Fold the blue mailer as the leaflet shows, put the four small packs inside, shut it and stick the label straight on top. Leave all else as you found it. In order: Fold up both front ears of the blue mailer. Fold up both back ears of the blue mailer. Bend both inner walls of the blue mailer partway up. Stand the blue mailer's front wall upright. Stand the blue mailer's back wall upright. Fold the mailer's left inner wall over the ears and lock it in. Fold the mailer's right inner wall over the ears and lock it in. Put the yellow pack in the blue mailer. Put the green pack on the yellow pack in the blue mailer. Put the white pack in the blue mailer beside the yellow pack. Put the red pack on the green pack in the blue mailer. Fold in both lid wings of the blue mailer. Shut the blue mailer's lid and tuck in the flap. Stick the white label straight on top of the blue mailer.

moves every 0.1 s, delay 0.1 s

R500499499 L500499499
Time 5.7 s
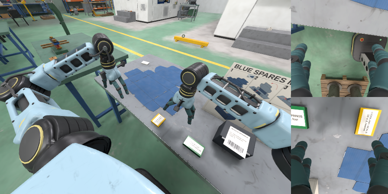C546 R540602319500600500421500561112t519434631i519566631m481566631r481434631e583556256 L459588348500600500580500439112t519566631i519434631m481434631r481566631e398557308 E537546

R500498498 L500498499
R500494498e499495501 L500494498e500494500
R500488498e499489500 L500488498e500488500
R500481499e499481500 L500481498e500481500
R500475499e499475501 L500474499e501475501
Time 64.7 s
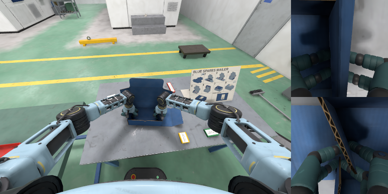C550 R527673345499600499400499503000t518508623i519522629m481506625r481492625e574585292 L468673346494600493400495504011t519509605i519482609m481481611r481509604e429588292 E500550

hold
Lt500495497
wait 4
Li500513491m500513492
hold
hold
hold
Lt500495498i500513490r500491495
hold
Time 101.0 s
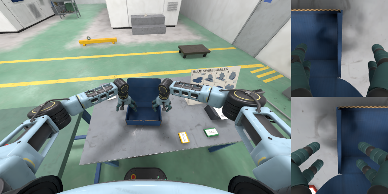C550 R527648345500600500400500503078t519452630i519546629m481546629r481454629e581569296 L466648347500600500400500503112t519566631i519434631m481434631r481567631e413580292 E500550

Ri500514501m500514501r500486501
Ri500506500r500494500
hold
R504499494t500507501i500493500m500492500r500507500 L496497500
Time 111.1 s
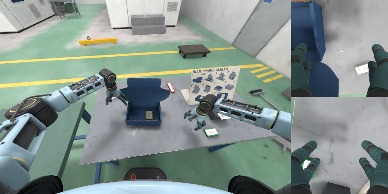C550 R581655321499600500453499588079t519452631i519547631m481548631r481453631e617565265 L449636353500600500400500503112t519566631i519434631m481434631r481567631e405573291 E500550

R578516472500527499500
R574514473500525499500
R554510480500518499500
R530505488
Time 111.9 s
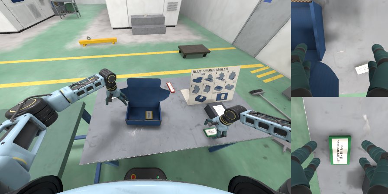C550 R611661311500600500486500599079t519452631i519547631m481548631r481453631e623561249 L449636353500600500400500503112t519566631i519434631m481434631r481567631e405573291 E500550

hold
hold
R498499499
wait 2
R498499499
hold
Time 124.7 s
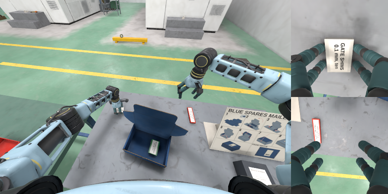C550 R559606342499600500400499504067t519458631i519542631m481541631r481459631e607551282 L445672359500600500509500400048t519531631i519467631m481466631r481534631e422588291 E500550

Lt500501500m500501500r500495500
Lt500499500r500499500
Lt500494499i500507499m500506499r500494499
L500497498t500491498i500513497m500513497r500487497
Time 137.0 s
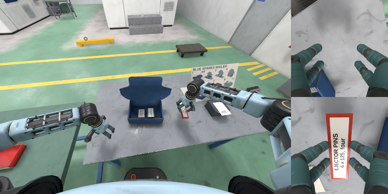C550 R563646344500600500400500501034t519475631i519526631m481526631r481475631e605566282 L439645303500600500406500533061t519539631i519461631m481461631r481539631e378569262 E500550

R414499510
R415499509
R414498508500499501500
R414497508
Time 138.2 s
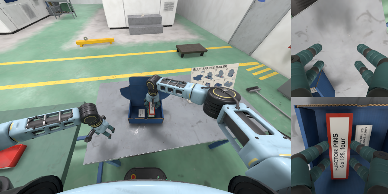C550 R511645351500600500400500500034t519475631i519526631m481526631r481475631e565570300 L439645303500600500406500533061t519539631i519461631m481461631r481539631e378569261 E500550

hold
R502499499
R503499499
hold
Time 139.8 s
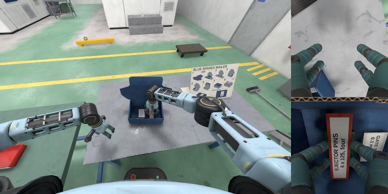C550 R511664350500600500400500500034t519475631i519526631m481526631r481475631e559579297 L439645303500600500406500533061t519539631i519461631m481461631r481539631e378569261 E500550

hold
Rt500505499i500492498m500492498r500507499 L505491513500506500500t500489500i500511500m500511500r500490500
R501496499t500499500i500500501m500499500r500499500 L510483527500512500500t500497500i500505500m500505500r500495500
R501481499t500498500i500502500m500502500r500498500 L513476538500516500500t500496500
R501463500t500496500i500504500m500504500r500496500 L515473542500518500500t500495500i500505500m500505500r500495500
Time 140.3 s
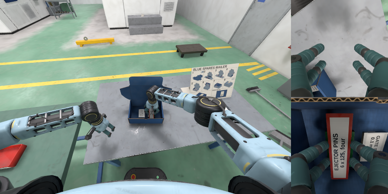C550 R511664350500600500400500500036t519474631i519526631m481526631r481474631e559579297 L440644306500600500407500538050t519533631i519467631m481466631r481534631e380569264 E500550

R502450499t500495500i500506499m500506500r500495500e518475509 L516471542500518500500t500496499i500505499m500505499r500495499
R504445498500499500500m500505500e520471508 L516470541500518500500t500493499i500511498m500511498r500489498
R513440498500493500500i500503500m500503500 L516469540500517500500t500499500i500502500m500503500r500497500
R523435498499486500500 L516469540500517500500t500495500i500507499m500507499r500493499
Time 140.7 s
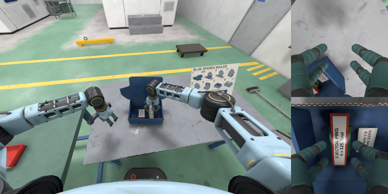C550 R511651350500600501400500500046t519469631i519532631m481531631r481469631e565573299 L444635320500600499416501555041t519529630i519472630m481471631r481528631e385569273 E500550

R531432500499479500500 L517468540500516500500t500501501i500498501m500498501r500502501
R535432502499473500500 L517468540500516500500
R536435506499467500500 L517469540500517500500
R536440510499463500500 L516469541501517500500r500502500
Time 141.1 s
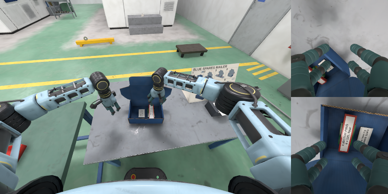C550 R519631350500600500402500481048t519468631i519533631m481532631r481468631e576563299 L449625333500600498428501569037t519527631i519474631m481474631r481526631e392568282 E500550

R534449514499461500500e512475499 L515470541501517500500
R531458518499460500500 L515471542501518500500
R527470522499459500500 L516474543500519500500
R524480524499458500500 L515478544500520500500
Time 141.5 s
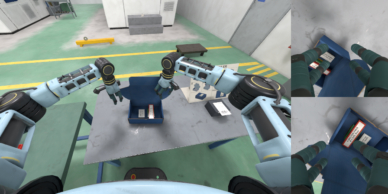C550 R529614354499600499417499444048t519468631i519533631m481532631r481468631e582556298 L454616346500600498442502582039t519528631i519472631m481472631r481528631e402564291 E500550

R520490527500458500500 L514484545500522500500
R517498529500458500500 L512490544501524500500
R515506531500458500500 L509499543501526500500
R513510530500460500500 L506506540501525500500
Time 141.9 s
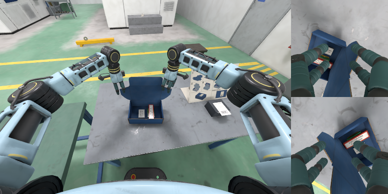C550 R536610363499600498451498413048t519468631i519533631m481532631r481468631e578554299 L459611361500600497463503593040t519528631i519472631m481472631r481528631e415561298 E500550

R509509521500471500500 L503507528501519500500
L501505515
R502502503
hold
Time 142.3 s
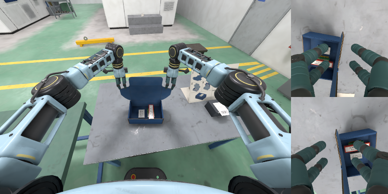C550 R540612371500600497484497401048t519468631i519533631m481532631r481468631e570555301 L460612371500600496485503599040t519528631i519472631m481472631r481528631e429559302 E500550

hold
L500500498
hold
hold
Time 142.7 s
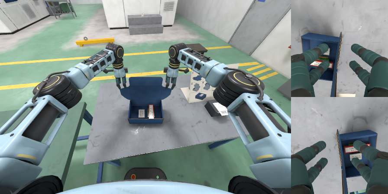C550 R540613371500600497486497401048t519468631i519533631m481532631r481468631e569555301 L460613372500600497486502599040t519528631i519472631m481472631r481528631e430559302 E500550

hold
L500499497
hold
hold
hold
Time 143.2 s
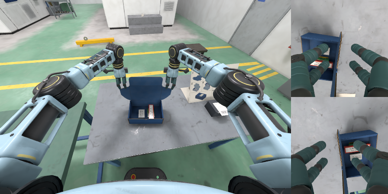C550 R540613371500600497486497401048t519468631i519533631m481532631r481468631e569555301 L461613371499600498486502599040t519528631i519472631m481472631r481528631e429559302 E500550

R498509498t500505500i500495500m500495500r500505500 L501510497t500495500i500505500m500505500r500495500
R497519497 L502519497
R496528497t500505500i500494500m500495500r500505500 L502527497t500495500i500505500m500505500r500495500
R496529497t500505500i500494500m500495500r500505500 L501528497t500494500i500505500m500505500r500495500
R497522497501500500500t500505500i500494500m500495500r500505500 L501522497t500494500i500505500m500505500r500495500
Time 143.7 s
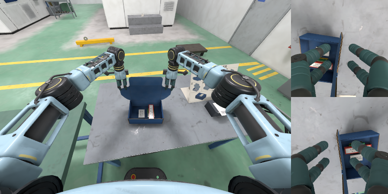C550 R539617371500600497485497401039t519473631i519528631m481528631r481472631e568557301 L461617371499600497486502599031t519524631i519477631m481477631r481524631e430561302 E500550

R498513497t500505500i500494500m500495500r500505500 L500513497t500494500i500505500m500505500r500495500
Rt500505500i500494500m500495500r500505500 L500506497t500494500i500505500m500505500r500495500
R500503497t500505500i500494500m500495500r500505500 Lt500494500i500505500m500505500r500495500
Rt500505500i500494500m500495500r500505500 L500501498t500494500i500505500m500505500r500495500
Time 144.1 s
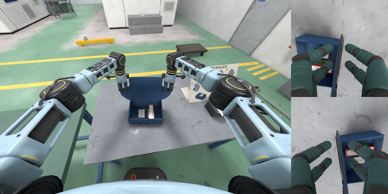C550 R538623371500600498485498401027t519479631i519522631m481523631r481477631e568560301 L461623371499600497486502599018t519516631i519482631m481482631r481518631e430564302 E500550

R500501498t500505500i500494500m500495500r500505500 L500501498t500494500i500505500m500505500r500495500
R500501498t500505500i500494500m500495500r500505500 L500501498t500494500i500505500m500505500r500495500
R500501498t500505500i500494500m500495500r500505500 L500501498t500494500i500505500m500505500r500495500
Rt500505500i500494500m500495500r500505500 L500501498t500500499i500505500m500501500r500495500
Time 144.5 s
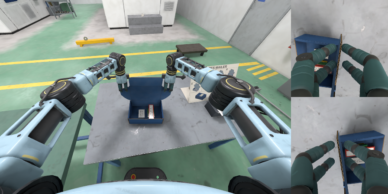C550 R538624371500600498485498401014t519485631i519515631m481517631r481483631e568560301 L461624371499600498486502599006t519510632i519488631m481487631r481513631e431564302 E500550

R500501498t500505500i500494500m500495500r500505500 Li500505500r500495500
R500501498t500505500i500494500m500495500r500505500 L500502498i500505500r500495500
R500501498t500505500i500494500m500495500r500505500 Lt500499500i500501500m500503499r500499500
R500501498t500499500m500499500r500505500 Lt500492497i500508496m500512495r500492496
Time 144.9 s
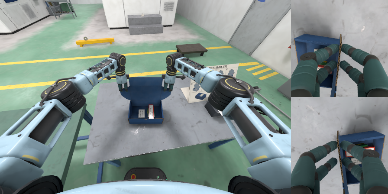C550 R538624371500600498486498401002t519490631i519508632m481512631r481489631e567561301 L461624371499600498486502599001t519510631i519492631m481488632r481507631e431564302 E500550

Ri500499499r500505500 L499501497t500486494i500516491m500520491r500484491
R500502495500502500500t500504498i500494497m500495498r500503498 L500501495500498500500t500484492i500521487m500523488r500479487
R500501491500505500500t500512495i500486493m500486494r500511494 L500501491500495500500r500480488
R499500488500515500500t500517492i500479488m500478489r500518489e512498499 L501500488500485500500e488501498
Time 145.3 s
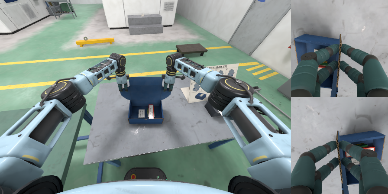C550 R538625371500600498485498401000t519490631i519506631m481511631r481493631e568561301 L461625371499600498486502599000t519507630i519494630m481491631r481505630e430564302 E500550

R498499486500525500500t500518491i500476486m500477487r500520488 L502500486500475500500r500481489e487501498
R496499486500533500500t500517492 L504500486500467500500
R495499486500536499500m500478488 L506500486500464501500
R493499487500538499500 L507499487500462501500
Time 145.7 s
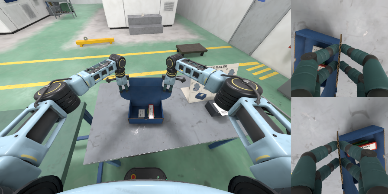C550 R538624367500600498464498407000t519492631i519505631m481508631r481495630e573560300 L462624368500600498465502594000t519507630i519494630m481491630r481505630e425564301 E500550

R491499487500538500500 L509499487500462501500
R490498488500538500500 L510499488500462500500
R489498489499538500500 L511499489500462500500
R488498491499538500500e495500501 L512499490500462501500
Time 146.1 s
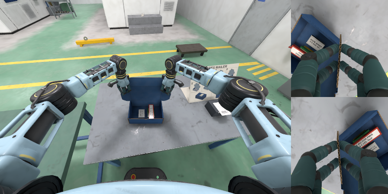C550 R536624364500600499430499429000t519492631i519505631m481508630r481495630e576560299 L464624364500600498430501572000t519507630i519494630m481492630r481505630e423566300 E500550

R487499491500538500500e495500502 L513500491500462501500
R486499491502538500500e498499501 L514500490502462500500
R486500489504538500500e503501499 L514501489504462500500
R486502486508536501500e512500496 L514503486508464499500
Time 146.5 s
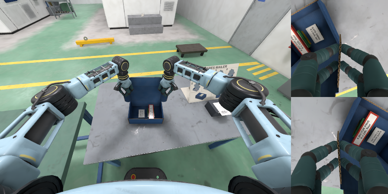C550 R532624362500600499407499464000t519492631i519505631m481507630r481494630e576560299 L467624362499600499407500537000t519507630i519494630m481492630r481506630e422567299 E500550

R487504483512533502500 L513505483512467498500e481507492
R490507480516526503500 L510508480516474497500m500519490e474508489
R492509477519518503500 L507510477519482497500
R495512475522509503500 L505513475522491498500
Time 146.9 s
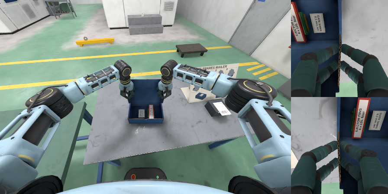C550 R529626358501599510400501500000t519492631i519505631m481507630r481494630e582560298 L471626358499599510400499501000t519507630i519494630m481493630r481506630e417569297 E500550

R498515474524503501500 L503516474524497499500
R499518474525499501500 L501519473525501500500
R499520475526497500500 L500521474526503500500
R500522477526497500500m500480489r500521488 L500522476526504501500
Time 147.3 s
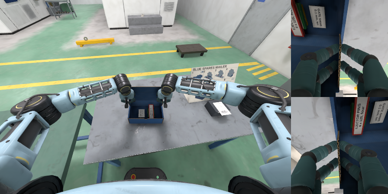C550 R528630351501594535400498507000t519492631i519505631m481507630r481494630e591562294 L471630351499594535400501493000t519507630i519494630m481492630r481506630e407573292 E500550

R500523478526497499500 L500524478526504501500
R499524480526498499500 L501525480526503501500
R499524482525498500500 L501524482525502500500
R498517487519499500500 L502518486518501499500
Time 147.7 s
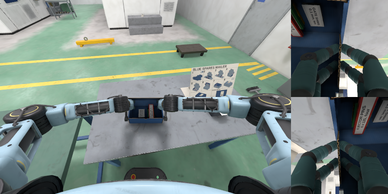C550 R528637345501580559400498504000t519492631i519505631m481507630r481494630e596567289 L471636345499580560400501497000t519507630i519494630m481492630r481506630e401578286 E500550

R498510492
hold
hold
hold
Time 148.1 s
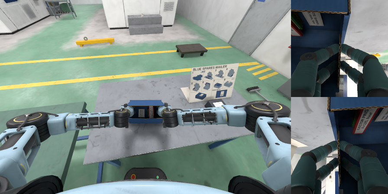C550 R528641342500570571400497503000t519492631i519505631m481507630r481494630e596573287 L471641342500570571400503497000t519507630i519494630m481492630r481506630e400582282 E500550

hold
R499499499t500513494i500482490m500485493r500516492
R499496497t500504498i500494497m500495498r500505498
R500487487500498499500t500499500i500501500m500501500r500499500e504492500
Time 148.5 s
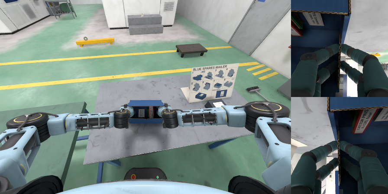C550 R528641342500570572400497503000t519492631i519505631m481507630r481493630e596573287 L471641342500570572400503497000t519507630i519494630m481493630r481506630e400583282 E500550

R503477477500497498500t500497500i500503500m500503500r500497500
R514471474499496496500t500495500i500505500m500505500r500496500 Lr500479488
R528473477498494494500t500483499i500519499m500517500r500483499
R546478487497493492500t500473500i500532499m500528500r500472500
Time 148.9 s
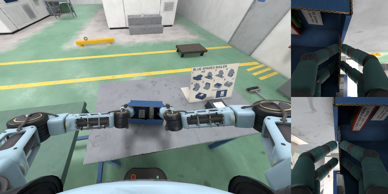C550 R530634335499570571400499500006t519487631i519510631m481512631r481489631e600570286 L471640342500570572400503498000t519507630i519494630m481492630r481505630e400582283 E500550

R558482495496491490500t500467500i500537499m500539497r500465500
R553481501496486487500t500477500i500526499m500536495
R540477505496481483500i500514500m500530495r500485500
R522472508496475479500m500508499e516472482
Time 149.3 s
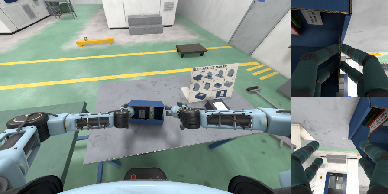C550 R546628334499573568401510488074t519454631i519545631m481552629r481456631e612562274 L471640342500570572400502498000t519507630i519494630m481492630r481505630e400582283 E500550

R509468511495470476500m500494502
R501466512495467474500i500501500m500489503
R497465513495466474500m500491502
R495464512495465473500
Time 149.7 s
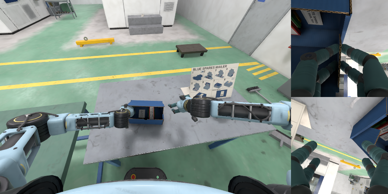C550 R549618337497577564416533457079t519452631i519548631m481552630r481452631e616553270 L471640342500570572400503498000t519507630i519494630m481492630r481505630e400582283 E500550

R494464512496465473500
R493464512496465473500
R493465512496465473500
R490467511495465473500e486473514
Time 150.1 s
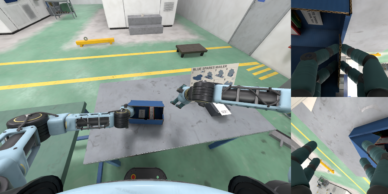C550 R548607341497581558450550429080t519452631i519548631m481549631r481452631e614546272 L471640342500570572400503498000t519507630i519494630m481492630r481505630e400582283 E500550

R486471510495466474500e482473517
R476475509496473479500
R464480507497481486500
R450488505498489492500
